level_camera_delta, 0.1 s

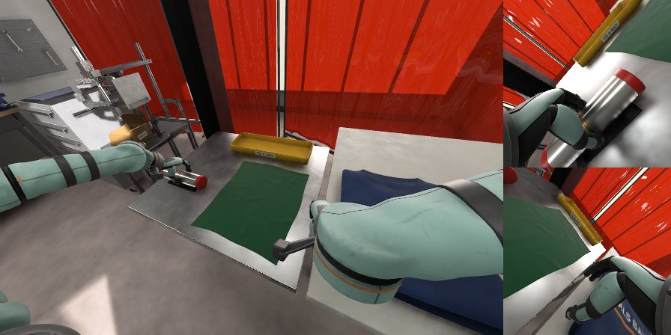R 100 350 186, 1 100 6, 23 -7 97, 60, tips 13 3 104, 18 75 106, 3 76 105. L -305 410 459, 2 100 4, -45 5 -89, 43, tips 13 -12 104, 17 -68 105, 3 -68 105. Base. Camera 439, -7 65 76, 99 11 0

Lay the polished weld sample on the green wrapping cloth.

R500500500t500500501i500500500m500501500 L501498500500500500485t504462486i499525494m500516496 B500500500
